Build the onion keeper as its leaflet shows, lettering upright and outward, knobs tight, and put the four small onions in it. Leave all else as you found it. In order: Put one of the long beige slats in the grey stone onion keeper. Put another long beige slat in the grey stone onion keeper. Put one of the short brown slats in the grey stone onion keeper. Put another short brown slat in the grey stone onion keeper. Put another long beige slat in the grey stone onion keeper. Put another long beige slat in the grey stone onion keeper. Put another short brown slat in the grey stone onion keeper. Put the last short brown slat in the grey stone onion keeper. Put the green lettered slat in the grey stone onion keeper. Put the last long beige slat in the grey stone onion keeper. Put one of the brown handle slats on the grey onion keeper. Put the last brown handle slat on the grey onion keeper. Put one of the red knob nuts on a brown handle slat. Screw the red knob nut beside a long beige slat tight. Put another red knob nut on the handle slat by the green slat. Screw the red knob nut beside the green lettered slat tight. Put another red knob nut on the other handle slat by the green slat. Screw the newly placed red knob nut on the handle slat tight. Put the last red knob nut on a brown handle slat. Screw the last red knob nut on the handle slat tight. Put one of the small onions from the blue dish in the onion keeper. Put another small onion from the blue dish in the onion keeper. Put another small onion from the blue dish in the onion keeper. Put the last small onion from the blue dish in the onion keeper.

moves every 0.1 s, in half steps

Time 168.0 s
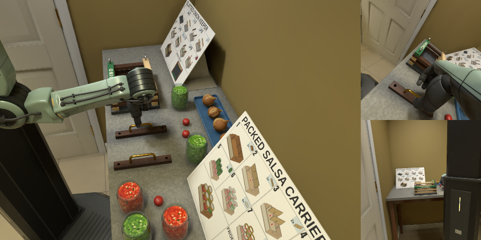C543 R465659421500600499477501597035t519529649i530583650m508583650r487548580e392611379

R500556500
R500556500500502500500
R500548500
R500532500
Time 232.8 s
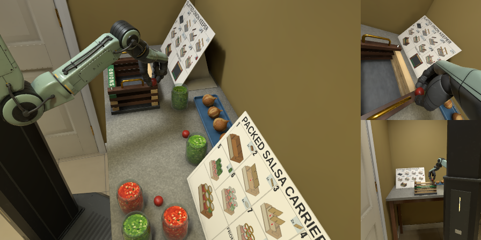C543 R476645461500600500563500578018t516537648i530572649m508575650r487548572e397611381

R504500499500560500500t509530489r500501497
R503500498500562500500
R503500498500562500500t510530489m499483493r500501498
R503500498498564501500
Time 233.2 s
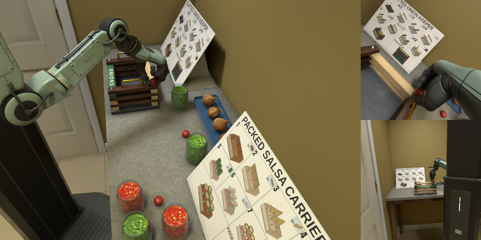C543 R476645461500600501593500537017t513537648i531572649m508575649r487550569e397611381

R503500498498566501500t513530489r500502499
R502500499498570501500
R501500497498576501500t516530489
R501500497498578501500t515526491i498490496m499486494
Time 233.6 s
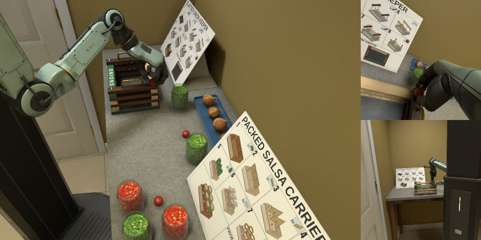C543 R477645461500600502599500485017t511538647i531572649m509575650r487552568e402610390

R501500497498556501500t507511498i499496499m499494498
R501498502498526501500t501499501i500499500m500502501
R501498502499510503500t501499501i499500500
Rt502499500m500503500
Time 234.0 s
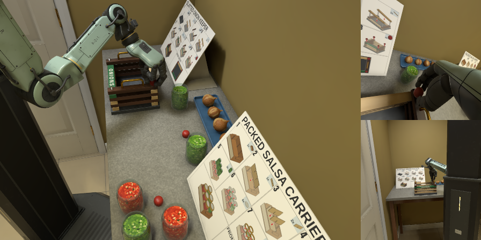C543 R477645461500600501591501459020t510536648i532574650m508575650r487552568e405609397

Ri499500499
Rt501498499i500501499m500503499
Rt503494500i500506500m500506500r500499502
Rt506493500i500508500r500497507
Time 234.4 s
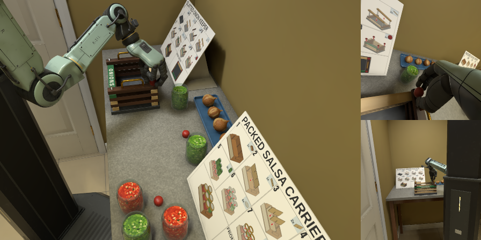C543 R477645461499600501591501459026t512533647i531577649m508579649r487552568e405609397

Rt506496501i500506501m500503501r500497508
R500500500500492500500t506502501i500500501m500498500r500498509
R500500500500462500500t504510499i499497500m500497499r500500505
R499500498500434500500t502502500i500499500m500499500r500500503
